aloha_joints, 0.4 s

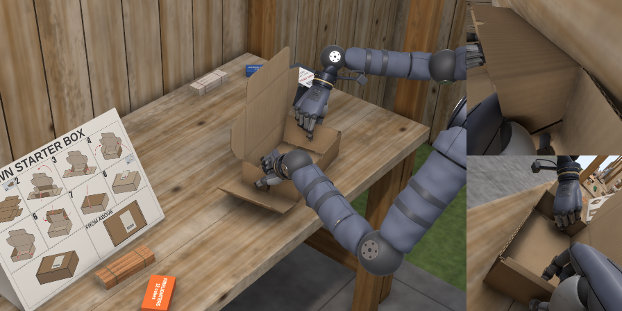R joints 52 15 -51 65 81 -74 -63, 572 -11 49, 1 7 -100, -7 100 7, 13, tips 15 24 125, 17 58 123, 6 45 59, -10 42 58, -22 41 52. L joints 14 35 -23 100 44 -47 -80, 587 229 24, 74 23 -64, -14 97 18, 0, tips 18 -36 107, 20 -50 107, 6 -46 63, -10 -43 56, -22 -42 51. Torso joints 732. Base. Camera -266 1485 1180, 49 -66 -58, -80 -60 1
[0.249, 0.602, -0.408, 1.743, 0.767, -0.818, -1.400, 0.00, 0.018, -0.036, 0.107, 0.020, -0.050, 0.107, 0.006, -0.046, 0.063, -0.010, -0.043, 0.056, -0.022, -0.042, 0.051, 0.913, 0.260, -0.898, 1.127, 1.422, -1.283, -1.102, 0.14, 0.015, 0.024, 0.125, 0.017, 0.058, 0.123, 0.006, 0.045, 0.059, -0.010, 0.042, 0.058, -0.022, 0.041, 0.052, 0.732, 0.000, 0.000, 0.000]

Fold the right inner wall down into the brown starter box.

[0.246, 0.600, -0.411, 1.719, 0.768, -0.796, -1.416, 0.00, 0.022, -0.058, 0.091, 0.022, -0.036, 0.099, 0.006, -0.045, 0.063, -0.010, -0.043, 0.056, -0.021, -0.042, 0.050, 0.905, 0.262, -0.883, 1.102, 1.441, -1.284, -1.126, 0.00, 0.015, 0.037, 0.122, 0.017, 0.051, 0.121, 0.007, 0.044, 0.067, -0.010, 0.040, 0.061, -0.020, 0.039, 0.056, 0.731, 0.000, 0.000, -0.001]
